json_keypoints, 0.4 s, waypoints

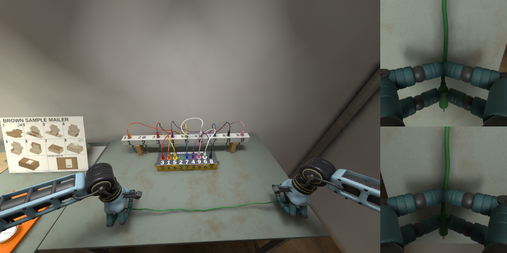R 358 -387 836, 0 5 -100, 100 1 0, 0, tips 19 -6 108, 19 7 108, -19 10 107, -19 -11 107. L 356 239 836, 0 -4 -100, -100 0 0, 0, tips 19 5 108, 19 -7 108, -19 -11 107, -19 11 107. Base. Camera 140 -4 1394, 81 -3 -59, -3 -100 0
{"right": {"points": [357.9, -392.3, 956.3, 347.8, -386.7, 836.5, 367.8, -386.5, 836.5], "thumb": [18.6, -5.6, 107.9], "index": [18.6, 6.5, 108.0], "middle": [-18.6, 10.2, 106.8], "ring": [-18.6, -11.4, 106.6]}, "left": {"points": [356.6, 244.2, 956.3, 346.1, 239.3, 836.4, 366.1, 239.4, 836.3], "thumb": [18.6, 5.1, 108.0], "index": [18.6, -6.6, 107.7], "middle": [-18.6, -11.0, 106.8], "ring": [-18.6, 10.8, 106.9]}, "base": [0.0, 0.0, 0.000]}

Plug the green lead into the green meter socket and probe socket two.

{"right": {"points": [383.7, -384.7, 1074.7, 383.7, -328.9, 967.9, 403.4, -332.5, 967.9], "thumb": [18.6, 2.1, 102.1], "index": [18.6, -5.7, 98.3], "middle": [-18.6, 0.2, 99.4], "ring": [-18.6, -1.0, 99.3]}, "left": {"points": [390.4, 299.1, 1088.3, 389.0, 255.6, 976.0, 408.6, 259.6, 976.0], "thumb": [18.6, -2.5, 102.2], "index": [18.6, 5.2, 98.1], "middle": [-18.6, -0.6, 99.4], "ring": [-18.6, 0.5, 99.4]}, "base": [0.2, 0.0, 0.000]}
